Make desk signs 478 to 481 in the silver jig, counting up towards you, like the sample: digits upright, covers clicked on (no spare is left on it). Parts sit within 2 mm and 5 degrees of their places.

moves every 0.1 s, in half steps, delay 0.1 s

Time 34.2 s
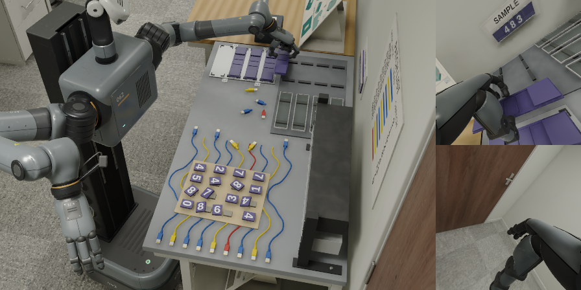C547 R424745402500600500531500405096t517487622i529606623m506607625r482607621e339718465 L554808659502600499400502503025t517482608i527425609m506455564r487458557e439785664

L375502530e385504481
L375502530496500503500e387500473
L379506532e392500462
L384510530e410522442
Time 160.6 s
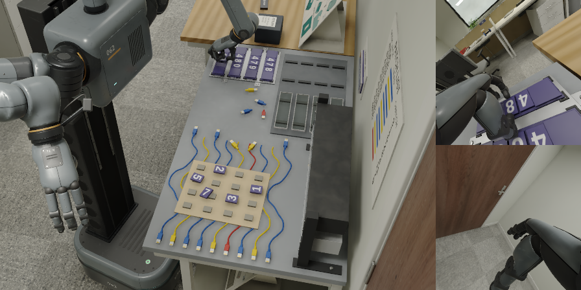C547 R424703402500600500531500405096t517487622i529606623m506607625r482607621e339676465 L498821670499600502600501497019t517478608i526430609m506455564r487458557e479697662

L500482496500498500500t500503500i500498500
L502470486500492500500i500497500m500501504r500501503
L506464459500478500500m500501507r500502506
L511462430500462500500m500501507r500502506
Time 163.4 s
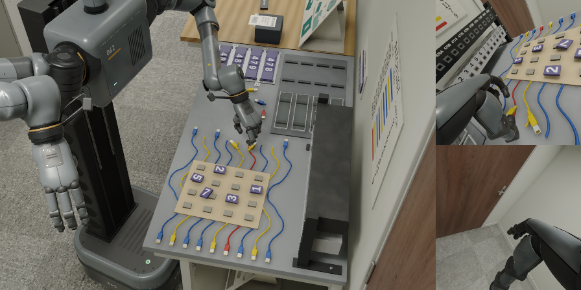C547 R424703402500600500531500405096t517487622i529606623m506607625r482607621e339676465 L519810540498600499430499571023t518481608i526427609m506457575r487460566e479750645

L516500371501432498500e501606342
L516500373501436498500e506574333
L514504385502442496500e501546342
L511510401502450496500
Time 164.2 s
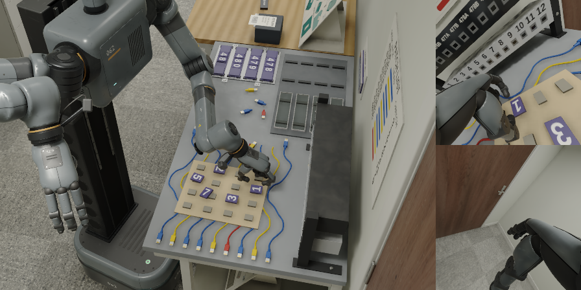C547 R424703402500600500531500405096t517487622i529606623m506607625r482607621e339676465 L525815501499600500400499508023t518481608i526427609m506457575r487460566e478769591

L500514496498498499500
hold
hold
hold
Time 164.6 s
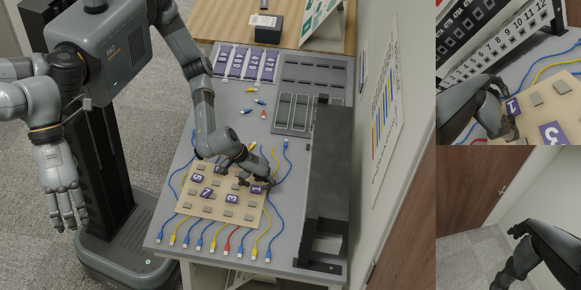C547 R424703402500600500531500405096t517487622i529606623m506607625r482607621e339676465 L525817500500600499400500507023t518481608i526427609m506457575r487460566e478769590

hold
L502504501500496500500
L504510502500494500500
L504510502501494498500
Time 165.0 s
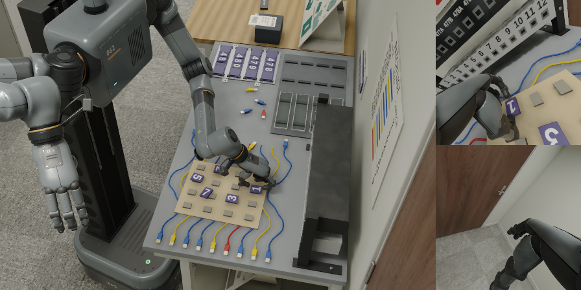C547 R424703402500600500531500405096t517487622i529606623m506607625r482607621e339676465 L526818500500600499400500505023t518481608i526427609m506457575r487460566e478769589

L502510501
L500508500
L499506502
hold
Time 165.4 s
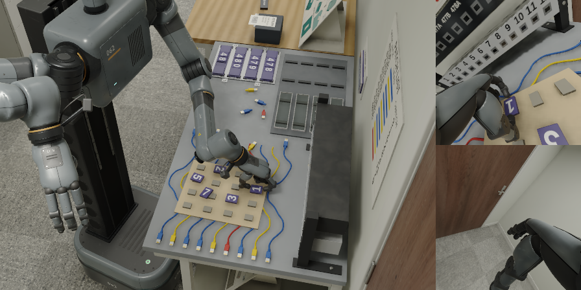C547 R424703402500600500531500405096t517487622i529606623m506607625r482607621e339676465 L526820500500600500400500503023t518481608i526427609m506457575r487460566e477769589

L500500500
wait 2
L500500500499500502500t500499500i500502500
Lt500495500i500505500
L500502500i500505500
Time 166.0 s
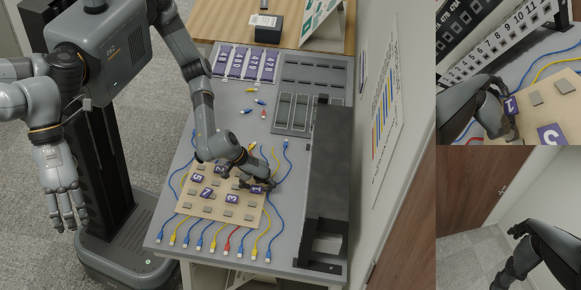C547 R424703402500600500531500405096t517487622i529606623m506607625r482607621e339676465 L526820500500600500400500503022t518481608i526427609m506457575r487460566e477769589

Lt500497500i500502500
L500500500t500499499i500502498m500500499
L500496500t501498499i500504498m500500497r500500498
L499482502r500500497
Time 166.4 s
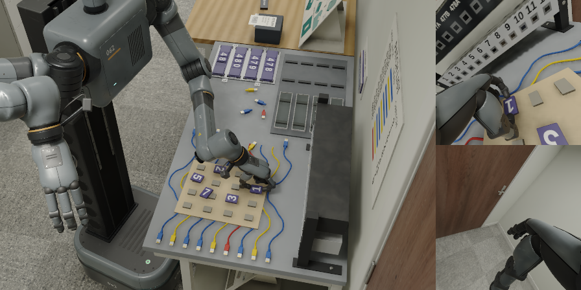C547 R424703402500600500531500405096t517487622i529606623m506607625r482607621e339676465 L526820500500600499400500503019t517479608i526430609m506457574r487460566e477769589

L498466508500506500500t500496499i499504499m500500497r500500497
L495458533500520500500t500495499i500505499m500500497r500500497e513498552
L490456564502534501500t500494498i499506498m500500497r500500497e516496594
L484466594502550501500i500507498m500500497r500500497e510488635
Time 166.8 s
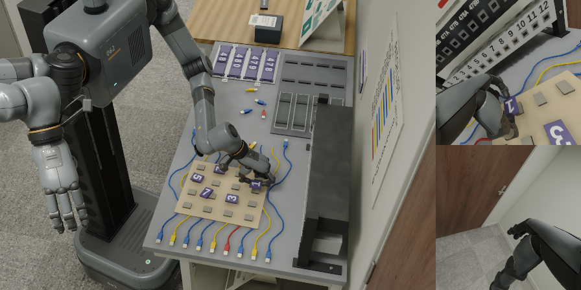C547 R424703401500600500531500405096t517487622i529606623m506607625r482607621e339676465 L525814503500600500401500510018t517478608i526430609m506456571r487460563e479769594

L484476614500564500500e503470663
L482486624500568500500t501494498m500500497r500499497e498444674
L478494627502570501500e496414668
L475498628502570501500m500500497r500499498e497382658
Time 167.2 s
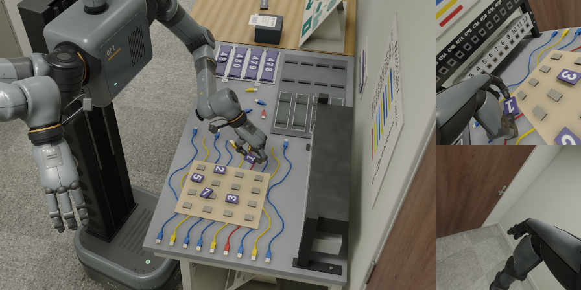C547 R424703402500600500531500405096t517487622i529606623m506607625r482607621e339676465 L521808527501600500415500552018t517478608i526430609m506456567r487459559e479762628

L477498624499570502500e499356634
L477500624501572503500m500499498r500499499e510328606
L479498620501568503500
L485498597499552502500
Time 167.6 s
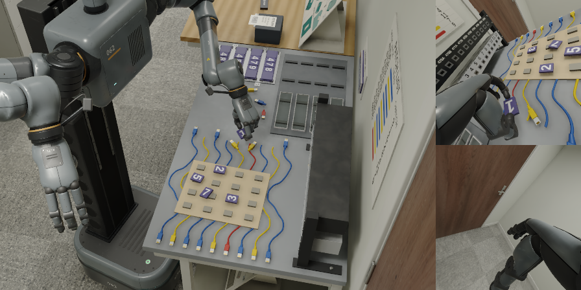C547 R424703402500600500531500405096t517487622i529606623m506607625r482607621e339676465 L515808558501600501460500592018t517478608i526430610m506456564r487458557e481722660

L494498565499536502500
L492500554501530503500
L493500552502528501500
L495500553502526501500
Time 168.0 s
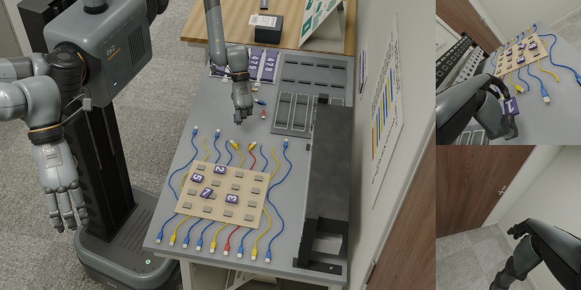C547 R424703402500600500531500405096t517487622i529606623m506607625r482607621e339676465 L512807572500600500487500599018t517478608i526430610m506455564r486458557e484702660

L493500552502526501500
L492500549500526500500
L491500547499526502500
L491498547501526503500
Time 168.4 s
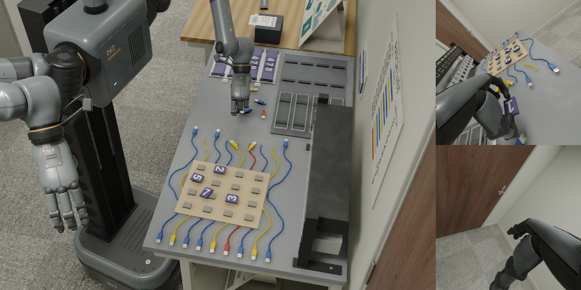C547 R424703402500600500531500405096t517487622i529606623m506607625r482607621e339676465 L511808584501600500507500600018t517478608i526430610m506455564r486458557e483694660

L490498549501528503500
L488500572502540501500
L482500604502558501500
L478500622501568503500
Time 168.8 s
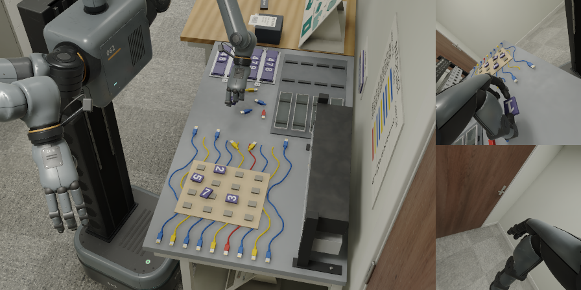C547 R424703402500600500531500405096t517487622i529606623m506607625r482607621e339676465 L509807595501600500528500596018t517478608i526430610m506455564r486458557e482691660

L480500628501570503500
L479500629501570503500
L476502630502570501500
L477504629504570502500
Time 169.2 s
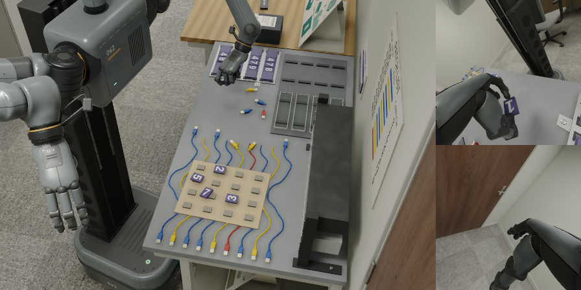C547 R424703402500600500531500405096t517487622i529606623m506607625r482607621e339676465 L503807625501600498576501564018t517478608i526430610m506455564r486458557e479687661

L479508625504568502500
L481514617504564502500
L483520602504558502500
L486528582504546502500
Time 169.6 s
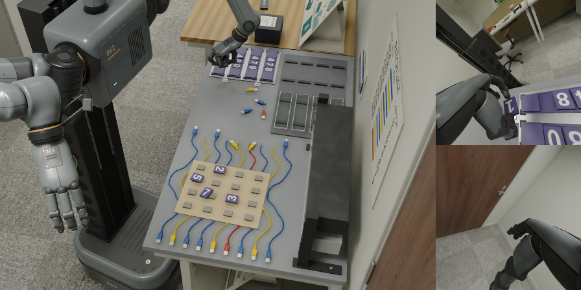C547 R424703402500600500531500405096t517487622i529606623m506607625r482607621e339676465 L498809650500600498598501521018t517478608i526430610m506455564r486458557e478687661

L490536559504532502500
L494536537503520499500
L499532517503510499500
L500522504
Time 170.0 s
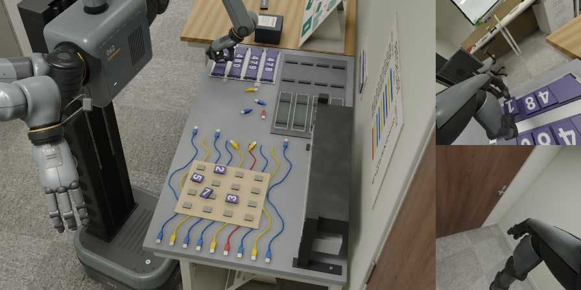C547 R424703402500600500531500405096t517487622i529606623m506607625r482607621e339676465 L496817662499600498600501499018t517478608i526430610m506455564r486458557e479693662

L500508500
hold
hold
L500500500509502500500
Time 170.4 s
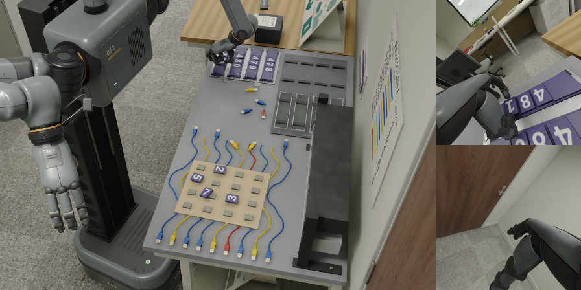C547 R424703402500600500531500405096t517487622i529606623m506607625r482607621e339676465 L496819662499600499600501499018t517478608i526430610m506455564r486458557e480694662

L502502501516504503500
L500506500
L500510500504502500500
hold
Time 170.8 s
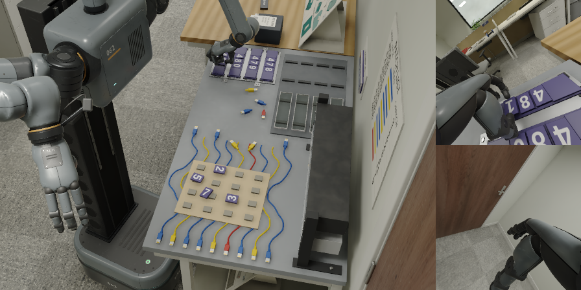C547 R424703402500600500531500405096t517487622i529606623m506607625r482607621e339676465 L497819662498600506600503497018t517478608i526430610m506455564r486458557e480696662

L498504499500500500500
L500504500
L500506500e506500496
hold
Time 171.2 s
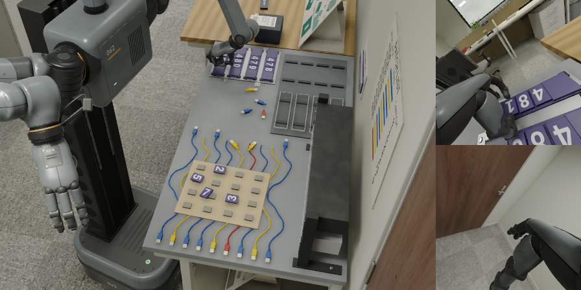C547 R424703402500600500531500405096t517487622i529606623m506607625r482607621e339676465 L496821662498600507600503497018t517478608i526430610m506455564r486458557e481697662

hold
L500502500
hold
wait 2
Le490508507
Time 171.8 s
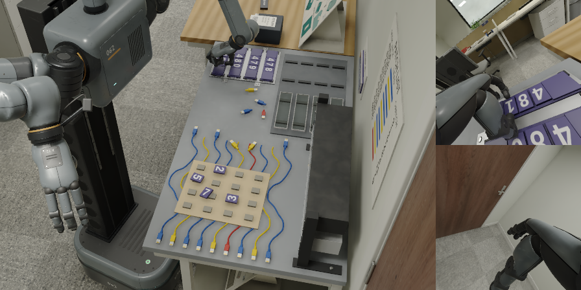C547 R424703402500600500531500405096t517487622i529606623m506607625r482607621e339676465 L496821662498600507600503497018t517478608i526430610m506455564r486458557e481697661

Le484510510
Le484512510
hold
Le484514510
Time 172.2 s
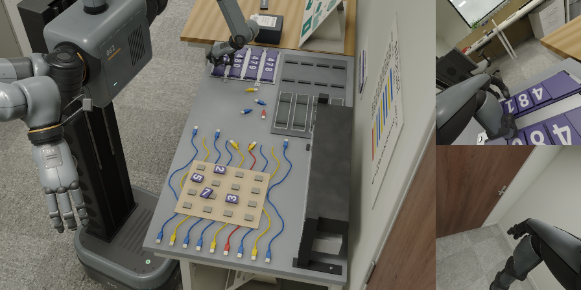C547 R424703402500600500531500405096t517487622i529606623m506607625r482607621e339676465 L496821662498600507600503497018t517478608i526430610m506455564r486458557e478699663

Le479514512
Le479518512
Le479520512
Re501492503 L499502502e474520512
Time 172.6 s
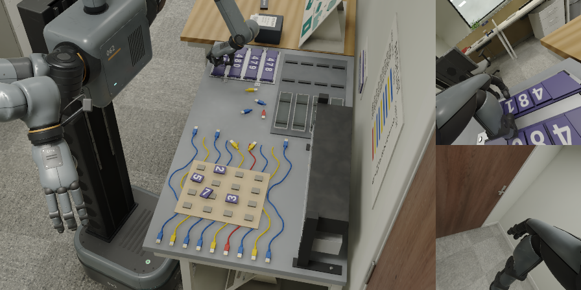C547 R424703402500600500531500405096t517487622i529606623m506607625r482607621e339675465 L497821662498600507600503496018t517478608i526430610m506455564r486458557e474702666

Re500506500 Le472524513
L498502499e466528515
Lt502494499i499508497e457536515
Re500498500 L497502501e455544512
